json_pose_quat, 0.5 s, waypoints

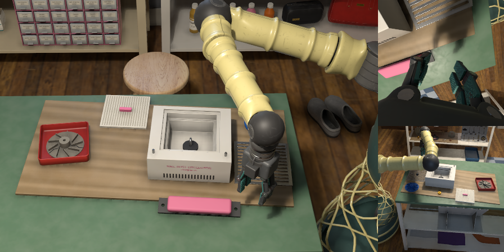R 611 -115 115, 2 -1 -100, -32 95 -2, 56. Base. Camera 1317 604 1332, -40 -59 -70, -84 55 2
{"arm": {"position": [0.611, -0.115, 0.115], "rotation": [0.006, -0.161, 0.987, -0.007], "gripper": 0.056}, "base": [0.000, 0.000, 0.000]}

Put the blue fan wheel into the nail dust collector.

{"arm": {"position": [0.574, -0.055, 0.081], "rotation": [0.006, -0.204, 0.979, -0.004]}}
